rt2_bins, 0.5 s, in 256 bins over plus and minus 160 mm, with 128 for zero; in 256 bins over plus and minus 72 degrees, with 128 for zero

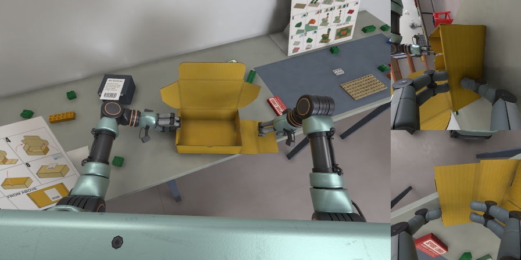R 488 -277 27, 18 18 -97, -5 98 17, 46, tips 0 -32 130, 12 31 130, -12 31 131. L 488 78 60, 8 -90 -42, 13 43 -89, 18, tips 0 17 129, 12 -19 130, -12 -17 131. Base. Head 2 60. Camera 112 1 683, 50 2 -86, 3 -100 0

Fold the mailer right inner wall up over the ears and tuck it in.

0 128 127 110 125 128 127 162 128 128 128 128 128 128 128 128 128 128 128 134 128 128 128 251 128 128 128 128 128 128 128 128 127 128 128 128 128 128
